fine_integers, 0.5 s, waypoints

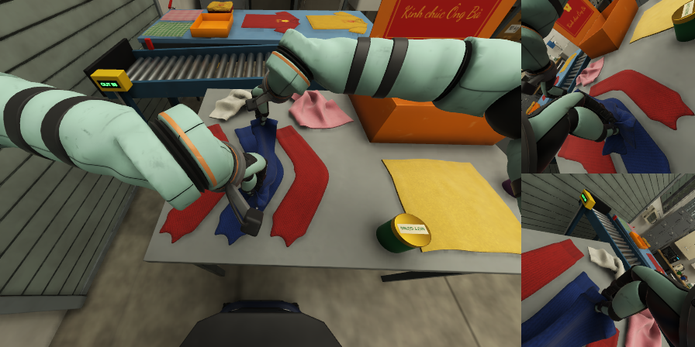R 641 0 100, 3 1 -100, 91 41 3, 0, tips 14 27 105, 18 39 105, 4 36 104. L 424 17 101, -4 3 -100, -86 51 5, 0, tips 14 -34 104, 18 -46 105, 4 -42 106. Base. Head 0 36. Camera 254 1 402, 57 0 -82, 0 -100 0
64066,22,10034,16988,26184,395,0,1426,2721,10457,1777,3923,10452,378,3642,10439,42419,1692,10063,15423,-27124,-635,0,1361,-3427,10447,1807,-4593,10508,376,-4195,10579,0,0,0,12,6209

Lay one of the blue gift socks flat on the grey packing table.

63994,-1516,6958,16505,25426,2358,0,1818,6765,8133,1277,1324,8752,479,2449,9636,42244,190,6960,14790,-26035,-3382,0,1874,-7241,7881,1555,-2086,9047,497,-2706,9584,-6,4,0,12,6213
